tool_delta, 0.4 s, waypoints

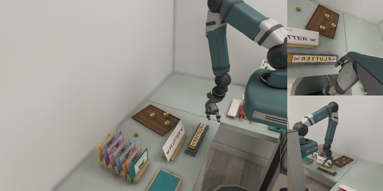R 341 724 849, 13 86 -50, -28 51 81, 48, tips 15 4 124, 15 90 125, 6 44 74. Camera 847, -3 54 84, 100 6 0

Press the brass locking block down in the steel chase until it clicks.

done
